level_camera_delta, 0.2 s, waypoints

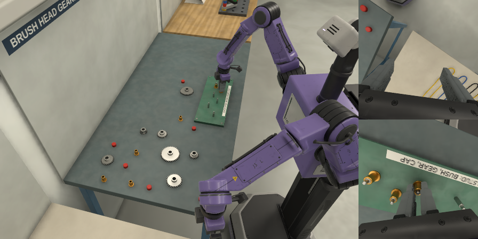R 232 1015 1260, 0 100 1, 24 1 -97, 15. L 81 822 354, 0 100 0, 14 0 -99, 94. Base. Camera 1063, -1 71 70, 100 1 0

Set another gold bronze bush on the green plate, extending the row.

R500506499500500500485 L500500500 B500500500
